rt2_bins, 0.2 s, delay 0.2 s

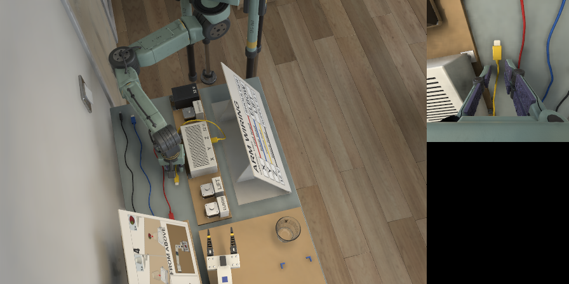R 759 -7 30, 0 1 -100, 30 -96 -1, 27. Base. Camera 1286 298 1504, -40 -12 -91, -24 97 -2

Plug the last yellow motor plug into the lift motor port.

0 132 129 130 128 128 128 197 128 128 128
